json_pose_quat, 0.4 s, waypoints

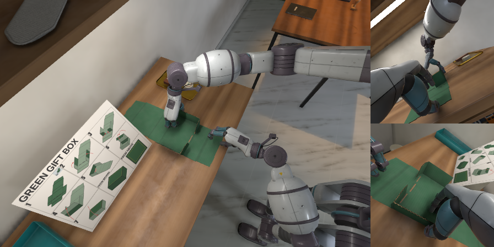R 699 -120 23, -1 -23 -97, 4 97 -23, 41, tips 21 19 153, 30 78 151, 6 84 151. L 473 -99 40, 61 -1 -79, -79 -1 -61, 46, tips 21 -24 153, 30 -90 155, 6 -90 154. Base. Camera 415 285 830, 26 -43 -87, -89 -46 -3
{"right": {"position": [0.699, -0.120, 0.023], "rotation": [0.003, -0.019, -0.993, 0.116], "gripper": 0.041, "thumb": [0.021, 0.019, 0.153], "index": [0.030, 0.078, 0.151], "middle": [0.006, 0.084, 0.151]}, "left": {"position": [0.473, -0.099, 0.040], "rotation": [0.228, -0.670, 0.668, -0.232], "gripper": 0.046, "thumb": [0.021, -0.024, 0.153], "index": [0.030, -0.090, 0.155], "middle": [0.006, -0.090, 0.154]}, "base": [0.000, 0.000, 0.000]}

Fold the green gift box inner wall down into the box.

{"right": {"position": [0.698, -0.122, 0.006], "rotation": [0.005, -0.019, -0.992, 0.128], "gripper": 0.047, "thumb": [0.021, 0.024, 0.153], "index": [0.030, 0.089, 0.155], "middle": [0.005, 0.091, 0.155]}, "left": {"position": [0.484, -0.098, 0.041], "rotation": [0.230, -0.669, 0.667, -0.233], "gripper": 0.050, "thumb": [0.022, -0.019, 0.154]}}
